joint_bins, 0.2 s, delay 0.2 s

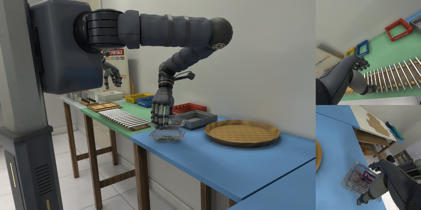R joints 87 42 -114 115 104 -93 -135, 327 -217 77, 0 0 -100, -90 -45 0, 96, tips 15 -12 123, 21 105 124, 4 106 126, -13 107 122, -28 105 102. L joints 80 69 -88 142 46 -78 78, 420 220 185, 0 0 -100, -100 0 0, 60, tips 15 -10 124, 21 -84 125, 4 -84 125, -12 -85 122, -27 -87 109. Torso joints 697. Camera -387 -807 352, 73 65 -22, 66 -75 -5

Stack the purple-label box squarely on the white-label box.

141 147 134 139 136 113 122 255 128 128 128 128 128 128 128 128 128 128 128 128 128 128 128 128 127 128 128 127 127 129 158 128 128 128 128 128 128 128 128 128 128 128 128 128 128 128 129
